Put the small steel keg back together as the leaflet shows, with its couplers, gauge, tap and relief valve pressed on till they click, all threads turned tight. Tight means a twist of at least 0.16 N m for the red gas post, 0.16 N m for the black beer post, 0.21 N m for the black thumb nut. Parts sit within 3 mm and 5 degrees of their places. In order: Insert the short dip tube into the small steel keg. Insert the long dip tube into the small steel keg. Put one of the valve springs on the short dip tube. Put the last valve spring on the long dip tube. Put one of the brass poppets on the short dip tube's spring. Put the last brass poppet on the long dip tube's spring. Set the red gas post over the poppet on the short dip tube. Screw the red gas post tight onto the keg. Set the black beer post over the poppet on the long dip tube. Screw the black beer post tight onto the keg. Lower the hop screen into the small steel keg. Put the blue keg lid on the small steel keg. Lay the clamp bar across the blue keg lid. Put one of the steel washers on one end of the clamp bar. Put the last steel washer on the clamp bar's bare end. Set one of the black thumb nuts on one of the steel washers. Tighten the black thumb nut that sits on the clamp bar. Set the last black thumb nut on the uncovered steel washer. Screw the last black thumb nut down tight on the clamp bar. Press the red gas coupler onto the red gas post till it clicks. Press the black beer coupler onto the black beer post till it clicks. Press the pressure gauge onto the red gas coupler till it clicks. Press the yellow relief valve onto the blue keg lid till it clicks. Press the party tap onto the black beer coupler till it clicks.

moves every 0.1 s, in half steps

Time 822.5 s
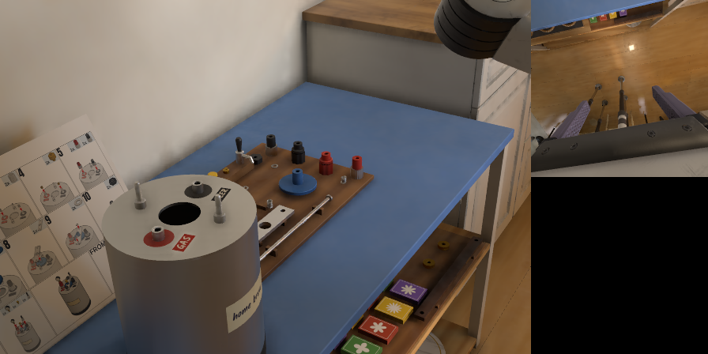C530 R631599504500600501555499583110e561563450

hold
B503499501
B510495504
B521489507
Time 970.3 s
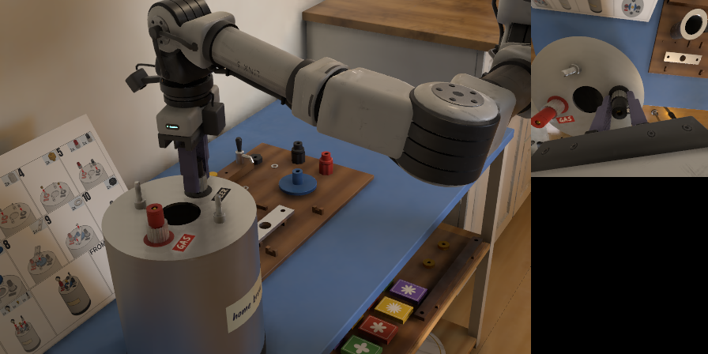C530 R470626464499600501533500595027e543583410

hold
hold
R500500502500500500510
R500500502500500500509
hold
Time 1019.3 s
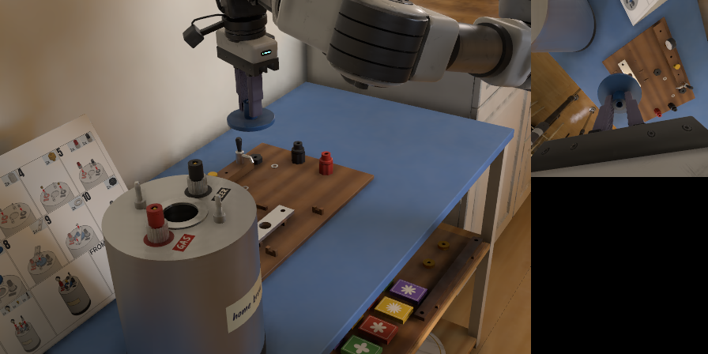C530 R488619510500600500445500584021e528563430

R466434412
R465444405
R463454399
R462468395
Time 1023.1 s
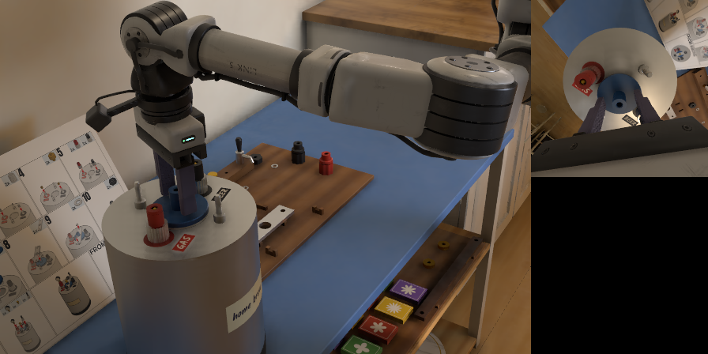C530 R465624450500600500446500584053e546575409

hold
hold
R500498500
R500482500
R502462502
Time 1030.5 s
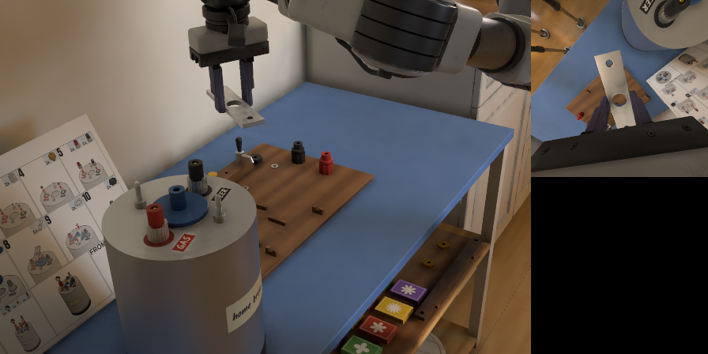C530 R482613499500600500411500454035e533559426

R473478422500462500500e526516467
R472488414498462500500e532502469
R470494408498460500500
R469498406500460500500
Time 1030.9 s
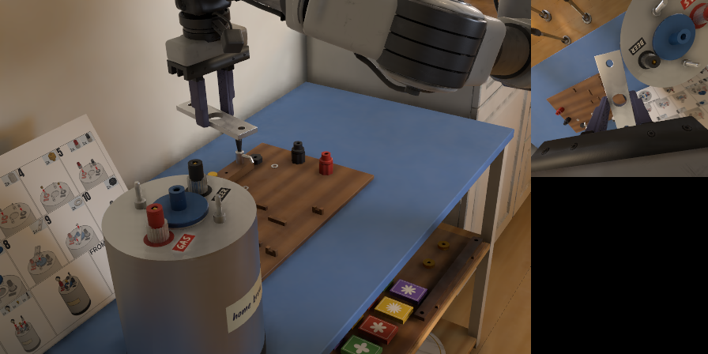C530 R476611481501600499427500431035e539561419

R469500404500460500500
R469500404498460500500
R469500406498462500500
R470498412500464502500
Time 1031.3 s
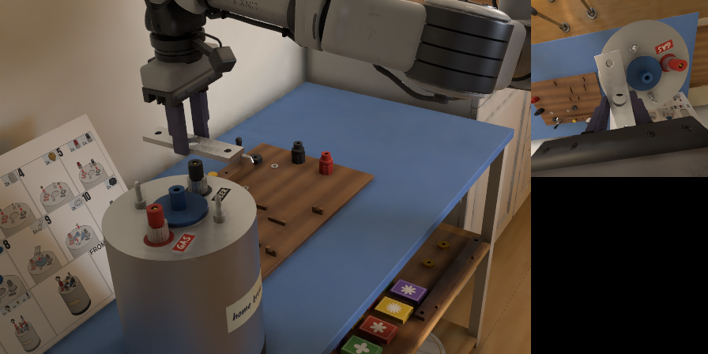C530 R469611462501600500449500414035e545561414

R475502423500468502500
R481514439498474500500
R486526460498482500500
R492526479
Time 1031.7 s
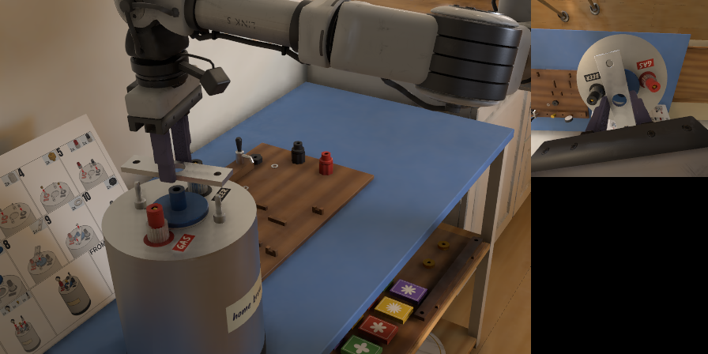C530 R465614450501600499465500406035e547563413

R497520492
R500510498
hold
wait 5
R500502500
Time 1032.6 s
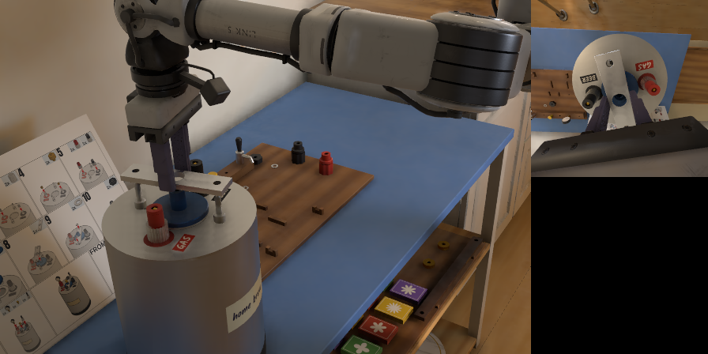C530 R465616450501600499465499407035e547564412

R500506500502500500500
R498510500504500500500
R498512500
R500512500
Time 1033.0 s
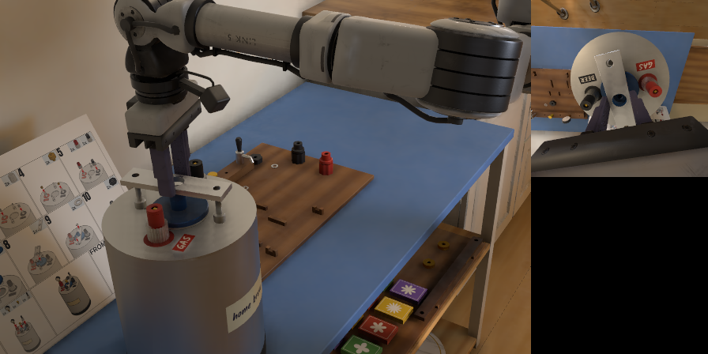C530 R465618450501600501465501407035e547565411

R500512500
R500512500
R500512500
R500512500
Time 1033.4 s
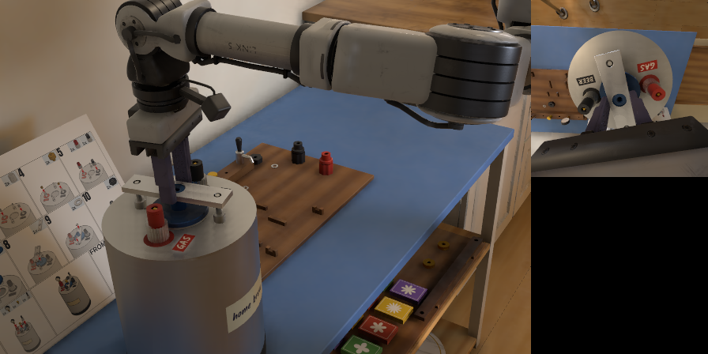C530 R465621450500600501465501407035e547567411

R500510500
R500510500
R500510500
R500512500
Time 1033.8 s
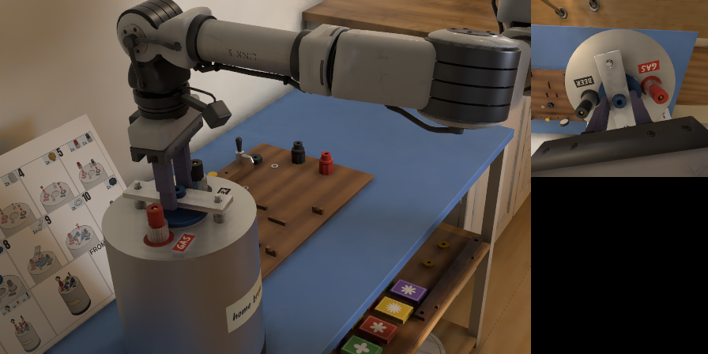C530 R465623450500600501464501407035e547568411

R500512500
R500512500
R500512500
R500508500
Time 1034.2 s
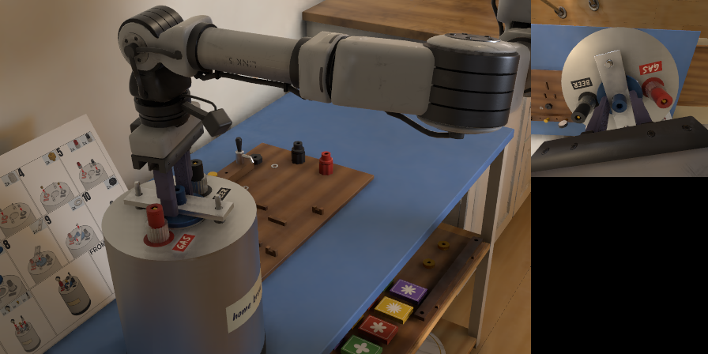C530 R465626450500600501465501407035e547569410

hold
hold
R500502500500500500510
R500502500500500500509
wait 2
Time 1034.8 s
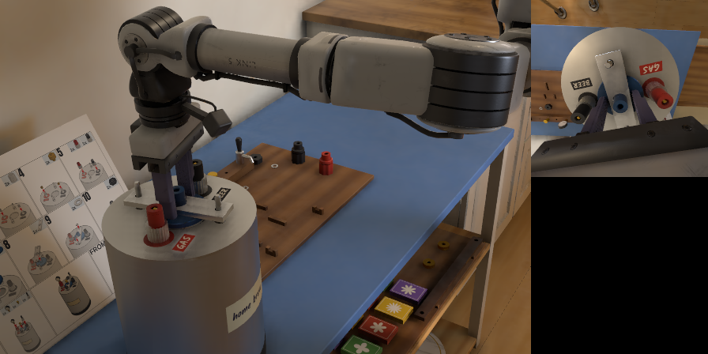C530 R465626450501600501464501407044e547569411

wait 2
R500496500
R500478500
R502456504
R505436525
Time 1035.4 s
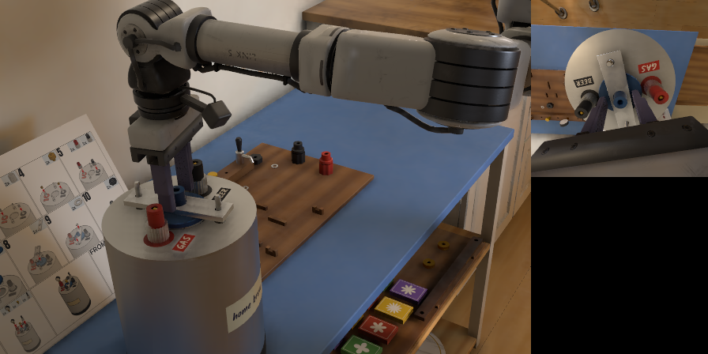C530 R465622450501600501465501407044e547567411

R510430550500502500500
R517452580500504500500
R521482601500506500500
R523500613500506498500
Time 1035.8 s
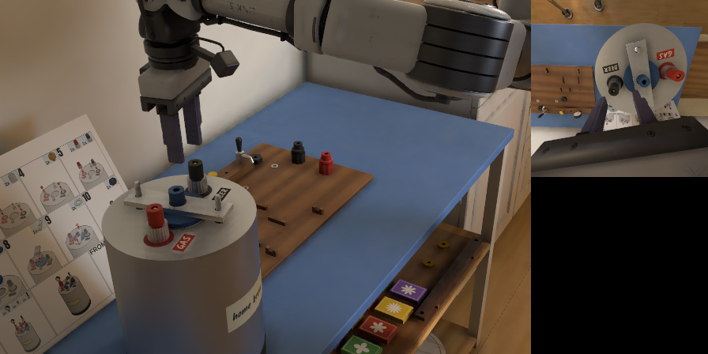C530 R468612465500600501462501407044e544561415

R523502615500506498500
R525504614500508500500
R525510614500508500500
R523520611500508500500
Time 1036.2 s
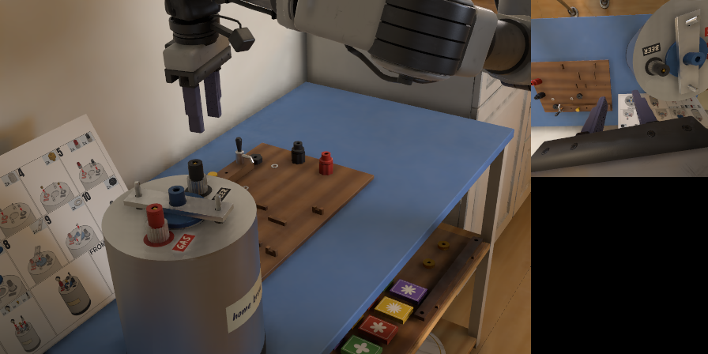C530 R474613489501600500458501409044e536559423

R522530609500508500500
R522540605502508500500
R522548603502510500500
R521556599500510500500
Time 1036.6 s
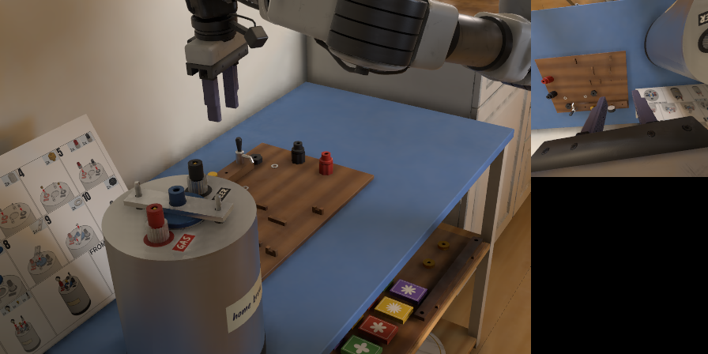C530 R479621511501600500452501412044e526560433

R521562597500510500500
R521564595500510500500
R521564595502510500500
R520564593502510502500
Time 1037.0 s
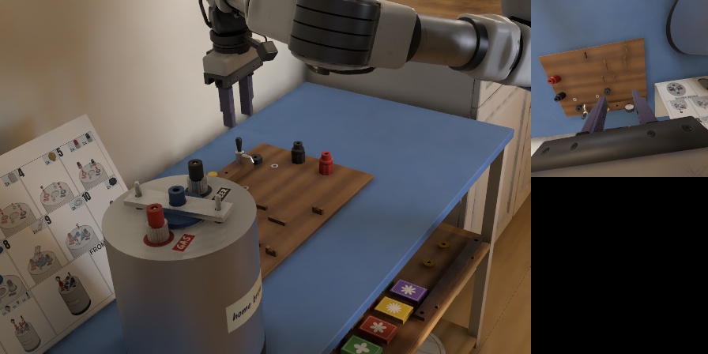C530 R484634531501600500446501416044e516565447

R520564593500510502500
R519564595500512500500
R519564595500512500500
R519564595502510500500
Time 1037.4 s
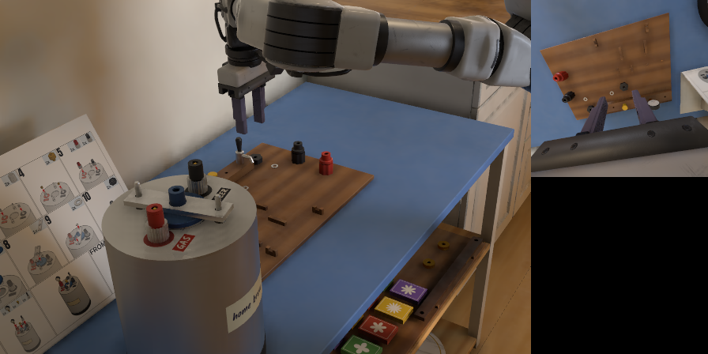C530 R488647550501600500439500421044e508573463

R521564595502510502500
R520564593500510502500
R520564593500510500500
R519564595500510500500
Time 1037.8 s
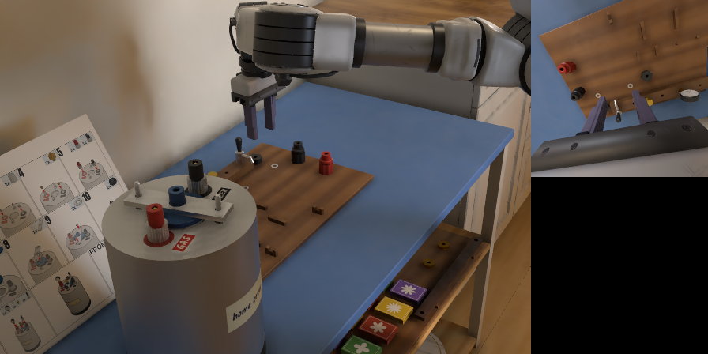C530 R492661570501600499434500425044e504581482

R520566591502510502500
R517570580502510502500
R513574564500508500500
R509570541
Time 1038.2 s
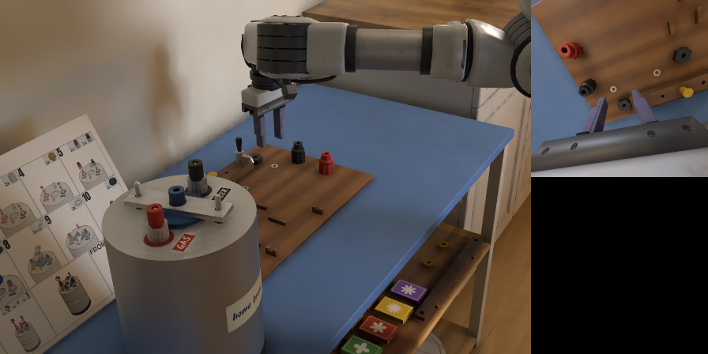C530 R496675586501600499429500430044e505591500

R506560521502502500500
R501542508
R500526502
R498512500
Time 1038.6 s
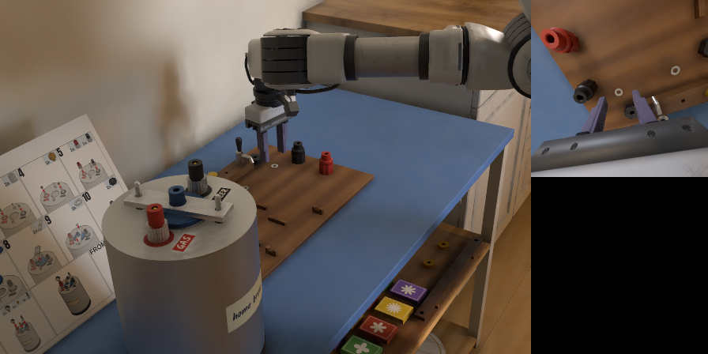C530 R497685589501600500428500430044e506597504

hold
hold
hold
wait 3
R502512502500500500484
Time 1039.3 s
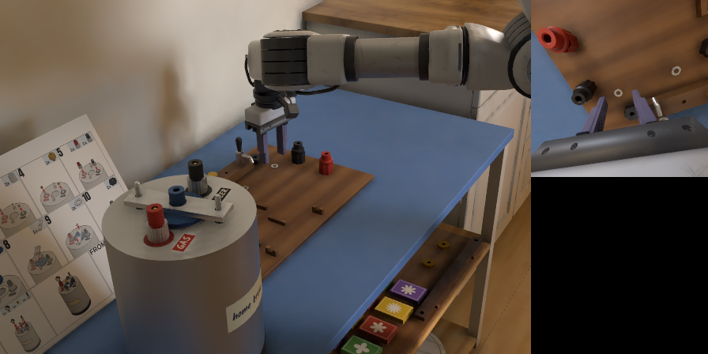C530 R497686589501600500428500430044e506597504

R504524502
R504528502502500502500
R502522500
R502514500500500500500
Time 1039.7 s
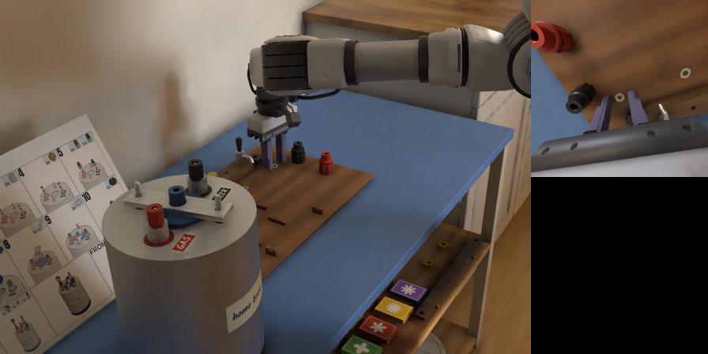C530 R498691589500600501428500430028e507599505

R500510500
hold
R500502500
hold
hold
R500502500500500500497
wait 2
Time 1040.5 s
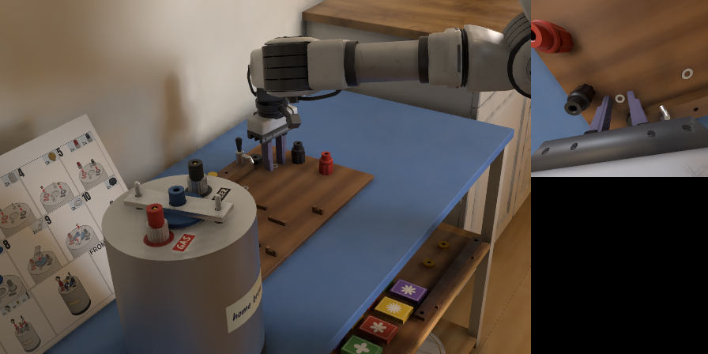C530 R498691590500600500428500430028e507600505

hold
R500502500500500500497
hold
R500502500500500500497
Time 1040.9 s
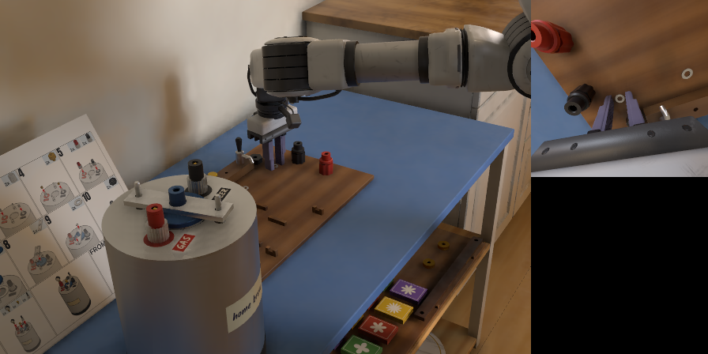C530 R498691590500600500428500430022e507600505

hold
R500502500500500500497
hold
R500502502500500500497
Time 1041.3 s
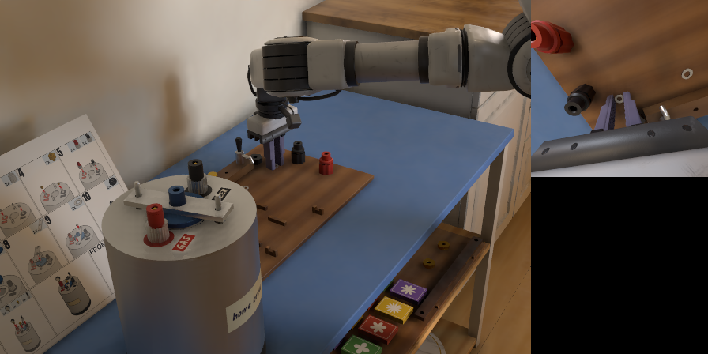C530 R498691590500600500428500430016e507600505

hold
R500502500500500500497
hold
R500502500500500500497
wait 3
R500482500
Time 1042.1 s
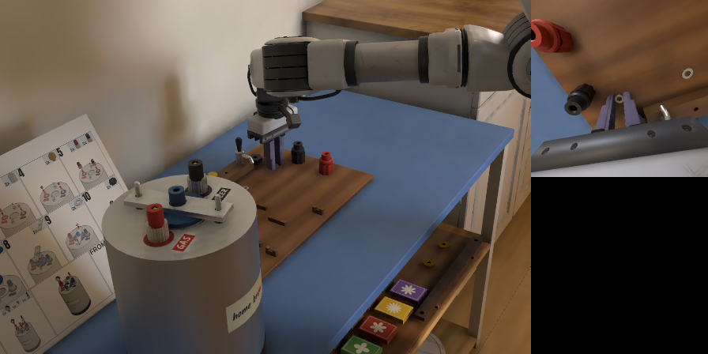C530 R498691590500600500428500430015e507600505

R498458498
R495426489500502500500
R491408475500504500500e490454461
R485406454500508500500
